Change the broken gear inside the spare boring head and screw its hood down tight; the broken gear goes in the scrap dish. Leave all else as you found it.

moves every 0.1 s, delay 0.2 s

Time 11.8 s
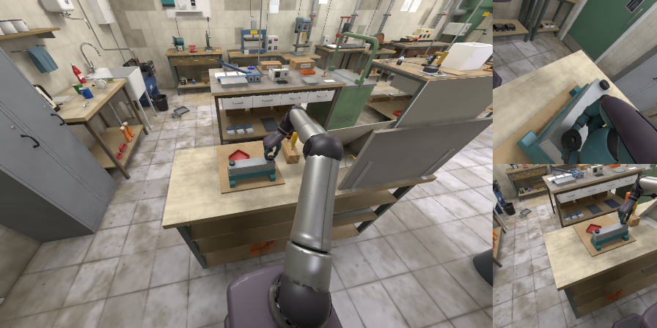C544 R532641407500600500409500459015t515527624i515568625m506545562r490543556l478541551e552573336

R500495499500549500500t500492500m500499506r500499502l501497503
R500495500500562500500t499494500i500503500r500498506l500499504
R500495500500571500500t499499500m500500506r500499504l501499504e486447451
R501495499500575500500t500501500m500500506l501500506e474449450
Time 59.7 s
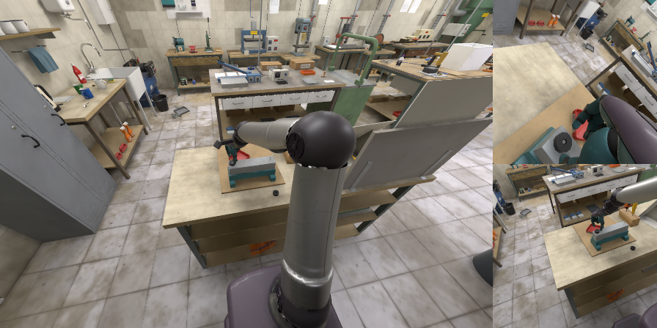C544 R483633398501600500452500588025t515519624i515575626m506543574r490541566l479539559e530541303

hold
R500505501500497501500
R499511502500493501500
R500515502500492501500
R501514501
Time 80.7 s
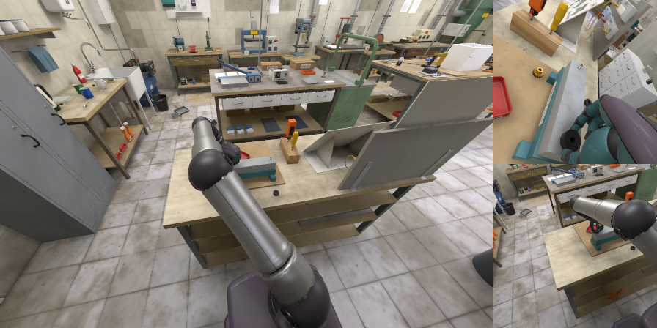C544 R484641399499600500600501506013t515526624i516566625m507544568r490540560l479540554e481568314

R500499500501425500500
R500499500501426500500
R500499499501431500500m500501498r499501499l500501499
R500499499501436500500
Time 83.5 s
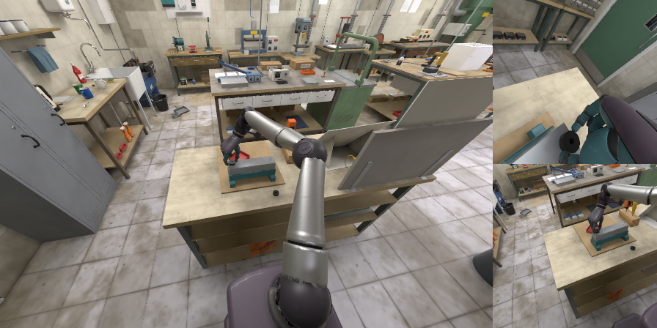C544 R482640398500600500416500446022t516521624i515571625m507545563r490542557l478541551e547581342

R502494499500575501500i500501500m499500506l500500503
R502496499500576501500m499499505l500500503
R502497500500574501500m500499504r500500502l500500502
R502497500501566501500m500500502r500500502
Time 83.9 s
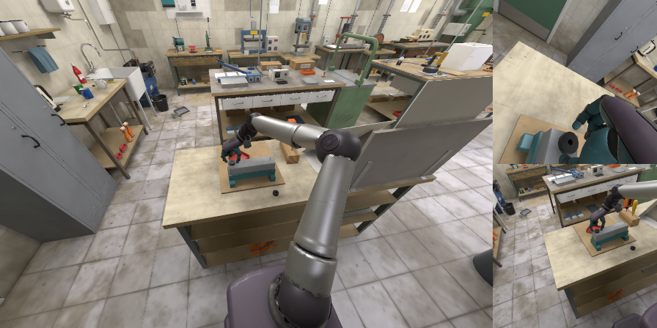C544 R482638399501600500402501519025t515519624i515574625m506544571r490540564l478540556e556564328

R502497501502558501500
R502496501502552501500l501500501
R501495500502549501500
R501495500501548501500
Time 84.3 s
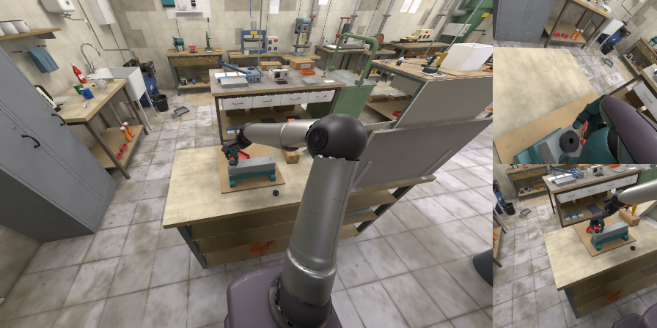C544 R483639399501600498439502579025t515519624i515575625m506544574r490540566l478540558e542546312

R501495500501547500500l500499501
R501496500501551500500
R501497501501556499500
R501497501501562499500e437518493
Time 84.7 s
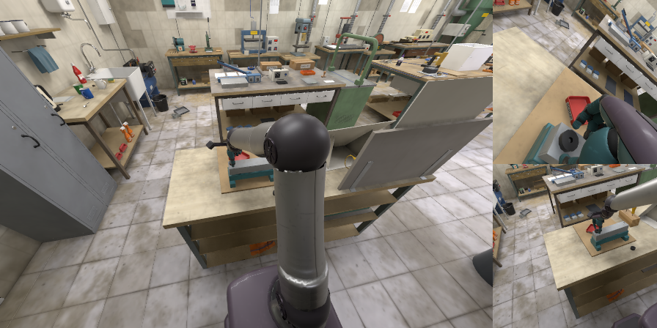C544 R483638399499600498487502599025t515519624i515575625m506544574r490540566l479539559e520541302

R501498501501568498500
R501499500501573498500
R501501499501575498500
R500502498501576498500
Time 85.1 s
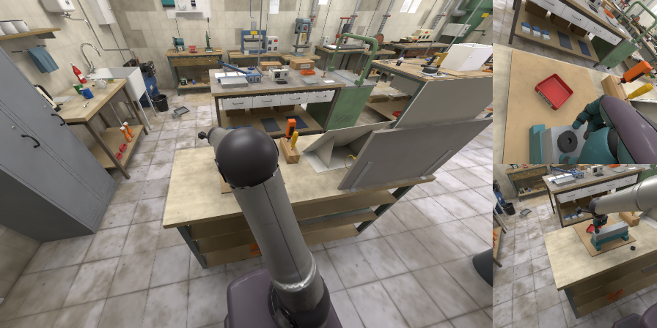C544 R484638399498600498553502585025t515519624i515575625m506544574r490540566l479539560e501545299

R500503497500576498500
R499504497499570499500
R499504497499559499500
R500504497499543499500t500505500i500496500
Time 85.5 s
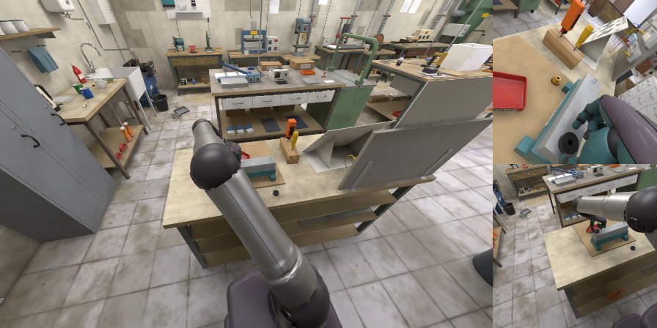C544 R484639399499600501599501517025t515519624i515575625m506544574r490540566l479539560e485560308

R500502497499528500500
R500501497499516500500i500496500
Rt500504500i500496500
Rt499500500i500496500
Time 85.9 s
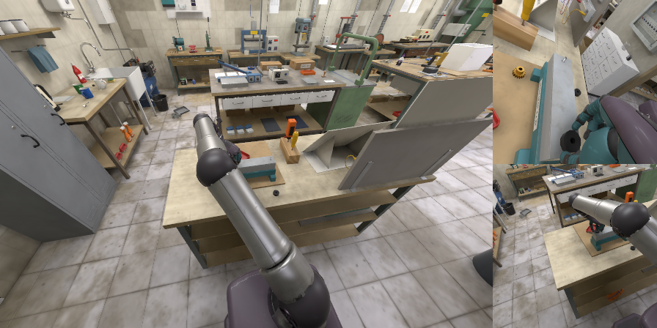C544 R484640399500600501595500470020t515523624i515572625m506544574r490540566l479539560e483573320

Rt500499500i500496500
Ri500496500
Rt500501500i500499500
Rt500506499i500495499r500500499
R501499500500498500500t500512498i501490498m500500497r500500497l501501498
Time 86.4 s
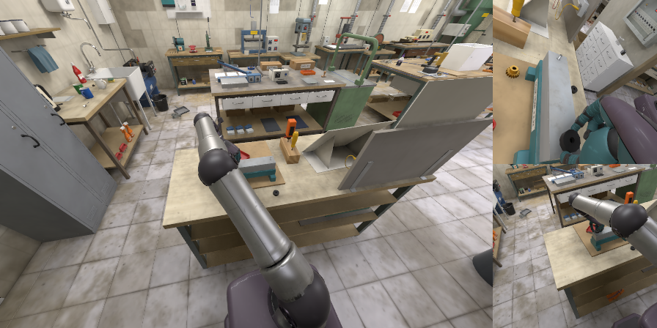C544 R484640399500600500594500466018t515523624i515568626m506544574r490540566l479539560e483575322

R501499500500494500500t501515497i502486496
R501499499500485500500m500500497r500500497l501500497
R501499499500475501500t502515497i502485496m500500497r500500497l501500497
R502499500500458501500m500500497
R502499500501443500500t500512497i502488497m500500497r500500497l500500498
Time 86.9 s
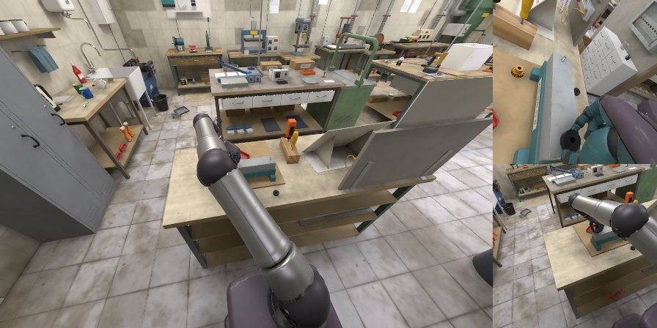C544 R484640399500600500597500474015t515525624i515566625m506544571r490540563l479539557e483574321

R502499500501432500500t499507498i501492498m500500497r500500497l500500498e519448454
R501499500501427500500m500500497l500500498
R501499500501425500500t499509498i501491498m500500497r500501497l500501498
R500499499501425500500t500512498i502490498m500500497l500501498
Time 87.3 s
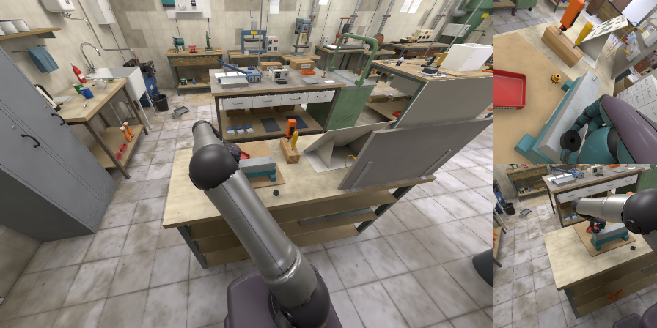C544 R484640399499600500594501535015t516525624i515566625m506544567r490540559l479539554e485561309

R500499498501429500500t500514497i502489497m500501498
R500499498501435500500t500515497i502488497m500501498r499501499l500501499
R500499498501441500500i502487496
R501499499501447501500i502486496r500501499l500501499
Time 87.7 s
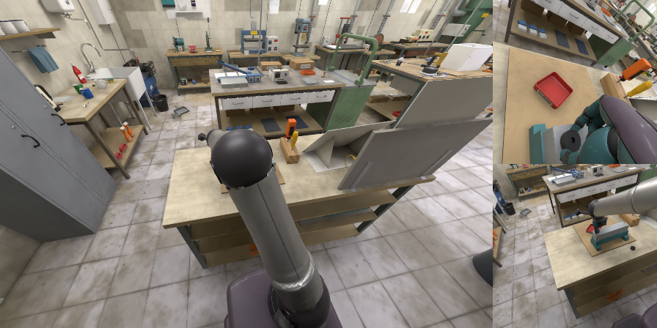C544 R483640399500600499538501592014t516526624i515566625m506544564r490541557l479540552e498546300

R501499499501451501500r500502499
R501499499501454501500t499512497
R501499499501455501500
R501499499500455501500e576518533
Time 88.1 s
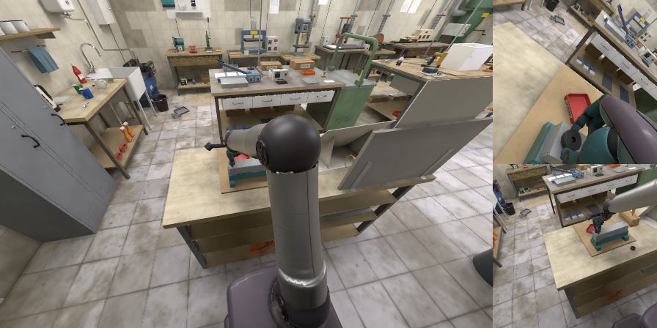C544 R483640399501600499479501598014t516527624i515567625m506545563r490543556l478542551e517542302

R501499499500454502500
R501499499499447502500
R501498500499438502500
R501498500499430502500
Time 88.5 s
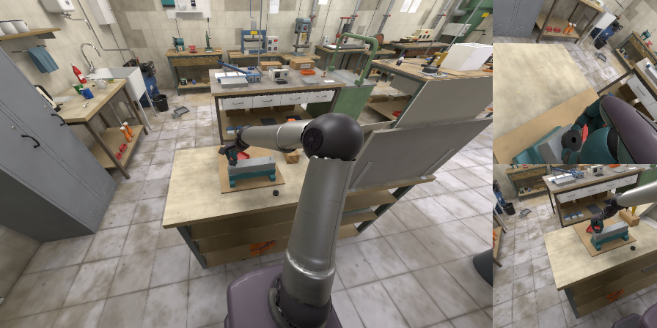C544 R483640399502600500434501575014t515527624i515567625m506545563r490543556l478542551e539546311

R502498500499426503500
R502498499498425503500
R502498499498425502500t500515496
R502499499498434501500
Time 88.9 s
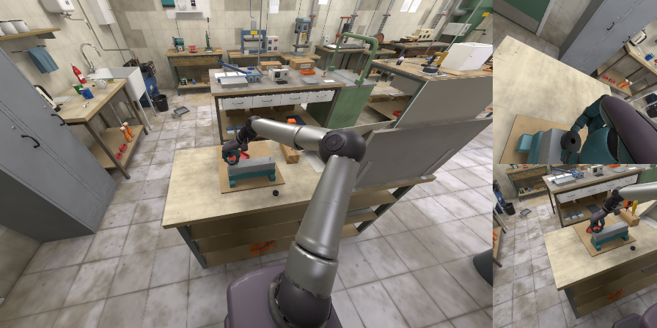C544 R482640399502600501400502508015t515525625i515565625m506545563r490543556l478542551e557563327

R502499498498446501500
R502499498498462500500
R502499498498476500500t498513497i502488497
Rt499506499i501495499
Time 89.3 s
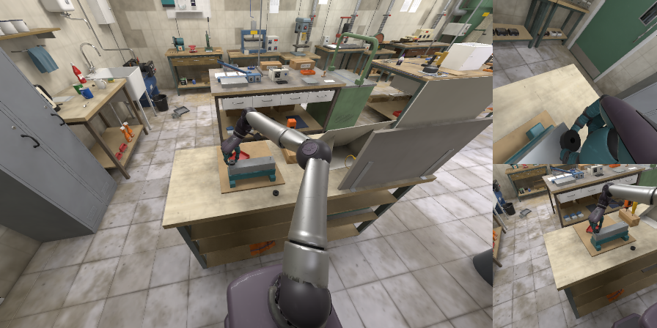C544 R483640398500600501419501441015t516526624i515565625m506545563r490543556l478542551e550581341

R502499499499499500500t500499500i500501500
R501498499499511500500t501497500i500502500
R501496499499523500500t500496500i500504500
R501495499500539500500t500494500i500507500m500499504r500499502l500499501
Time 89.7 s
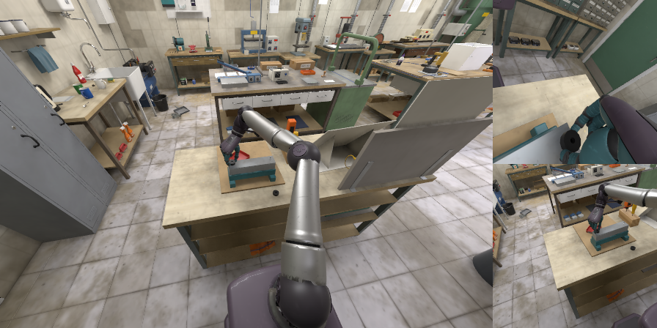C544 R483640398500600500428500431017t516524625i515567625m506545563r490543556l478542551e545585344

R501494500500555500500t499495500m500498507r500498506l501498505
R501494499500567500500t499498500m500498508r500499504l500499504
R502494499500573501500m500500506r500497504l500499503
R502496499500575501500m500501505r500498504l500500502
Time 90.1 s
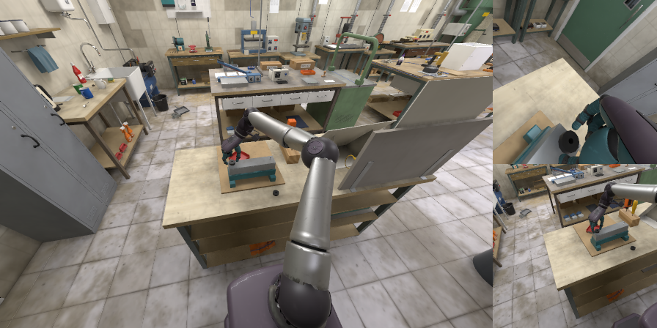C544 R482639399501600500405501468025t516518625i515574625m506543568r490542559l478540554e553578339

R502497500501575501500
R502498500501570501500l501500502
R502497500501562501500r500500502
R502496500502555501500l500500502
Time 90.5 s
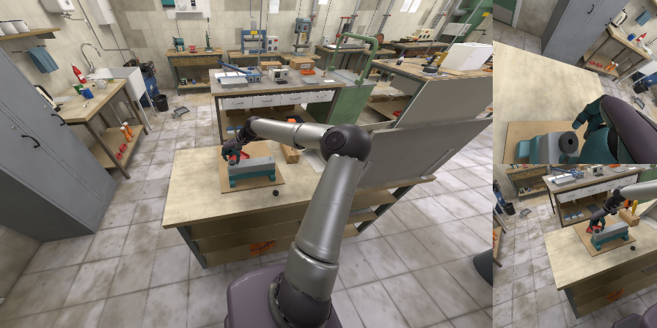C544 R482638399502600499412502548025t515519625i515574625m506544573r490540564l478540556e555557322

R502496500502551501500l500500502
R502496500502548500500r500501501
R501495500501547500500
R501496500501548500500
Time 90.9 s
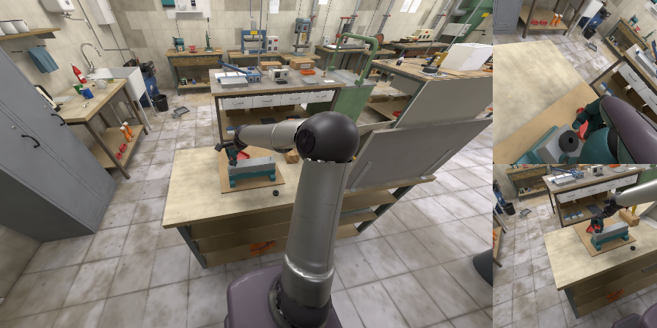C544 R483638399500600499456501590025t515519625i515574625m506544574r490539565l478540559e535543308

R501496500501553500500
R502497500501559499500e439512490
R502498501501566499500
R502499501502571498500
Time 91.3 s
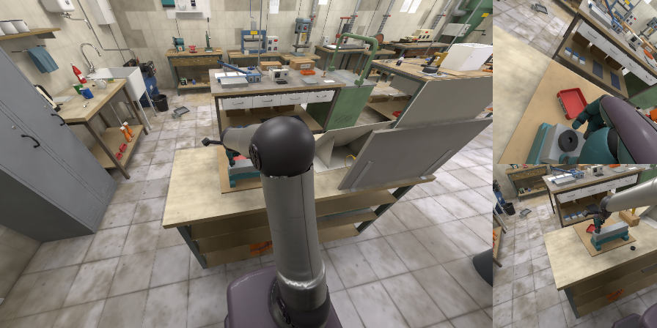C544 R483638399499600498510502600025t515519625i515574625m506544574r490540566l478540559e514541300

R502500500501574498500
R501501499501575498500
R500502498500576498500
R500504497499575498500
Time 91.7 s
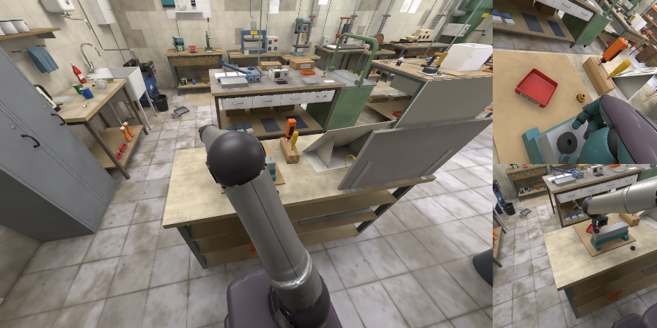C544 R484638400498600500577502564025t515519625i515574625m506544574r490540566l478540559e496549302

R499505497499565499500
R500505497499551499500t500506500i500495500
R500503497499535500500
R501501497499522500500t500506500i500495500
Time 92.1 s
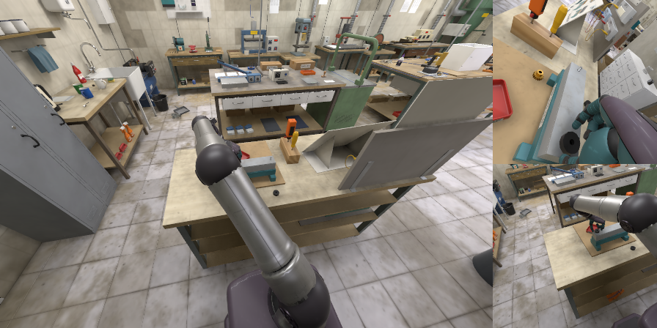C544 R484639399499600501600501490025t515519625i515574625m506544574r490540566l478540559e485565315

Rt500502500i500495500
R501500498499505500500t500499500i500495500
Ri500495500
Rt500504499i500497499
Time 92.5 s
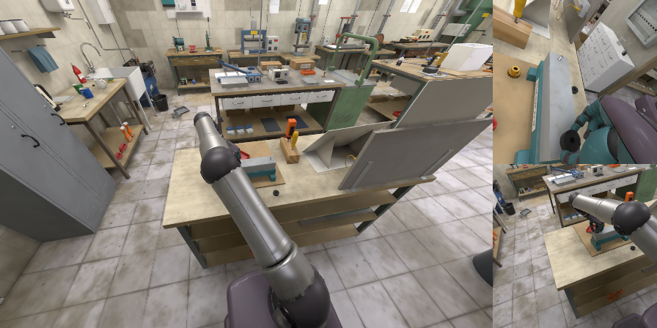C544 R484640399500600500594500466017t515523625i515568626m506544574r490540566l478540559e485573322

Rt501511498i501493498m500500499r500500498l501500499
Rt501516496i502489496m500500497r500500497l501500497
R501499499500499500500t501516496i502487496
R502499499500496500500m500500497r500500497
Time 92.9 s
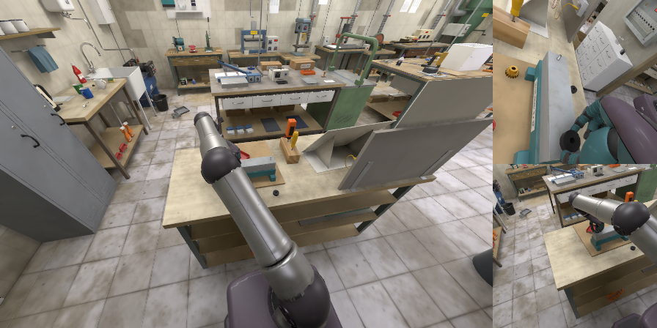C544 R484640399500600500594500465016t515524624i515566625m506544573r490540565l479540559e485574323

R502499499500490500500m500500497r500500497l500500498
R502499499500480500500m500500497l500500498
R502499500501467500500t500512497i501489497m500500497r500500497l500500498e502472476
R502499500501450500500t500508499i501493499m500500497r500500497l500501498
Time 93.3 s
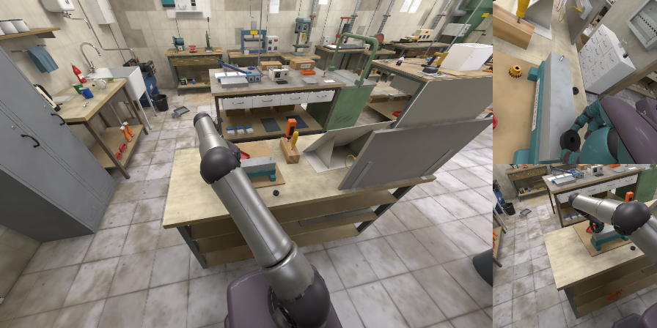C544 R484640399500600500596500471015t516525624i516566625m507544569r490540561l479540555e485573322

R502499500501437500500t500506499i500495499m500500497l500501498
R501499500500428500500t501507499r500501498
R501499499500425500500t501509498m500501499
R500499499500424500500t501511498i501493499m500501499r500502499l500501499
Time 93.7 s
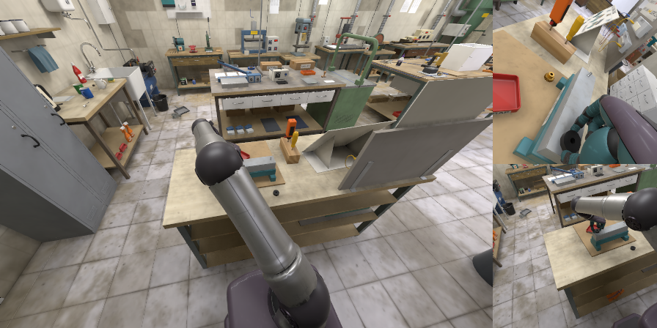C544 R484640399500600500597500525016t515524625i515566625m507544566r490540558l479541553e487562312

R500499499501427500500t501512497i502491498m500501499
R500499499501431500500t501513497i502490497m500500498r499501499l500501499
R500500499501436501500t500514497i502488497r499501499
R500499499501443501500t500515496i502487496m500500499
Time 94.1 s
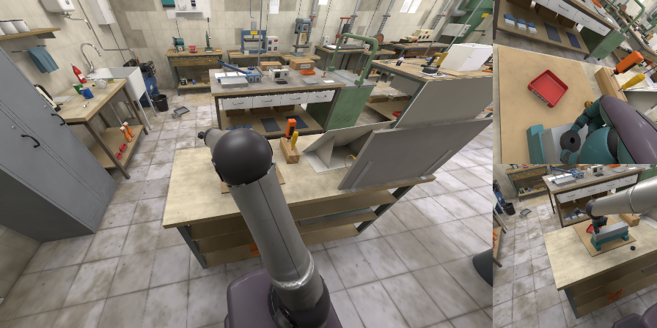C544 R484640399500600499546501589016t516525624i515566625m507545564r490542557l478542552e499547301

R501499499501449501500i502486496r500501499
R501499499501453501500
R501499499501455501500t501513497
R501499499501454502500e577516532
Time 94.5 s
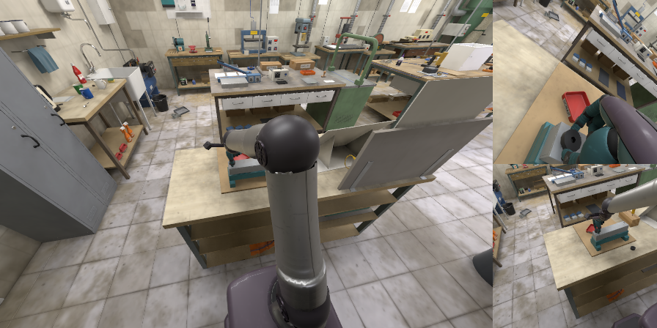C544 R483640399501600499484501599014t515526624i515567625m507545563r490543556l478542551e516542302

R501499499500453502500
R501499499499448502500
R501498499499440502500
R501498499499432502500
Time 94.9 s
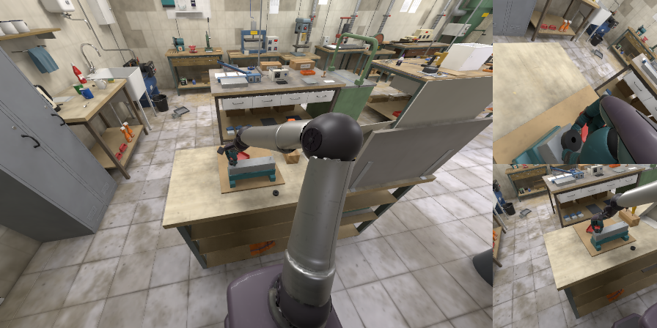C544 R483640399502600500437501578014t514526624i515567625m507545563r490543556l478542551e538545311

R501498499499427502500
R502498499499425502500t503514497
R502498499499425502500
R502499499498430502500
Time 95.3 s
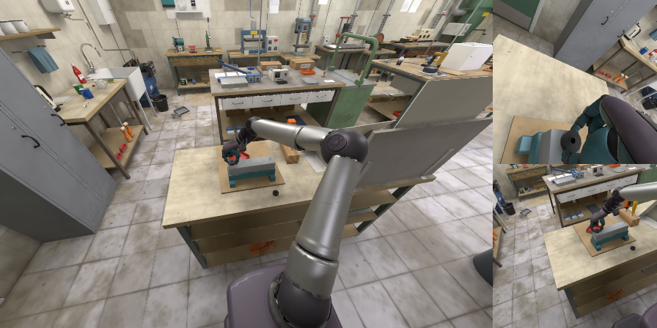C544 R482640399502600501401502515015t514525624i515566625m507545563r490543556l478542551e558563326

R502499498498442501500
R502499498498457500500
R502499498498472500500
R502499498498485500500t500508498i501493498
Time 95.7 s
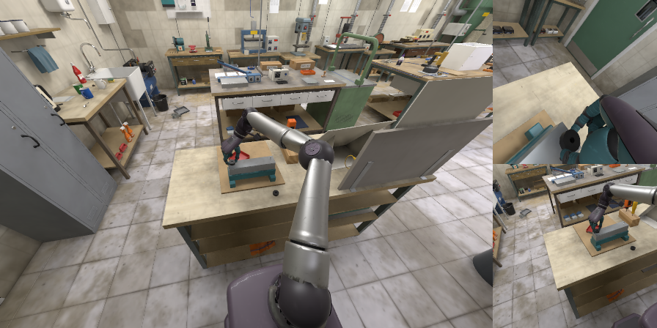C544 R483640399500600502417501444015t516525625i515566625m507545563r490543556l478542551e552581341

R502499498498496500500t500501500i500499500
R502498499499507500500t500498500i500502500
R501497499499518500500t500496500i500504500
R501495499500533500500t500494500i500506500m500499502r500499502l500499501
